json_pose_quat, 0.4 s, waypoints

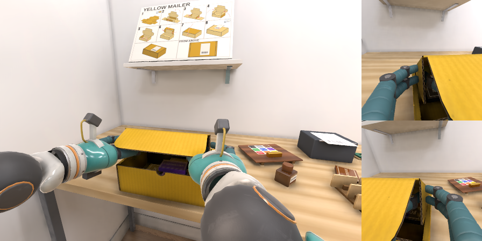R 524 31 911, 97 17 -17, 17 -99 -1, 0, tips 0 -3 141, 12 13 148, -12 14 145. L 529 226 908, 96 -20 -18, -20 -98 -1, 0, tips 0 4 141, 12 -14 147, -12 -12 144. Base. Head 13 15. Camera 198 21 1068, 94 22 -25, 22 -97 0
{"right": {"position": [0.524, 0.031, 0.911], "rotation": [0.061, -0.763, -0.061, -0.640], "gripper": 0.000, "thumb": [0.000, -0.003, 0.141], "index": [0.012, 0.013, 0.148], "middle": [-0.012, 0.014, 0.145]}, "left": {"position": [0.529, 0.226, 0.908], "rotation": [0.062, 0.763, -0.080, 0.638], "gripper": 0.000, "thumb": [0.000, 0.004, 0.141], "index": [0.012, -0.014, 0.147], "middle": [-0.012, -0.012, 0.144]}, "base": [0.000, 0.000, 0.000], "head": [0.226, 0.255]}

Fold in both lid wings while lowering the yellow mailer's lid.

{"right": {"position": [0.525, 0.032, 0.906], "rotation": [0.066, -0.763, -0.070, -0.639], "thumb": [0.000, 0.001, 0.139], "index": [0.012, 0.007, 0.146], "middle": [-0.012, 0.011, 0.144]}, "left": {"position": [0.530, 0.224, 0.902], "rotation": [0.067, 0.762, -0.087, 0.638], "thumb": [0.000, -0.004, 0.137], "index": [0.012, 0.000, 0.143], "middle": [-0.012, -0.007, 0.142]}, "head": [0.227, 0.257]}
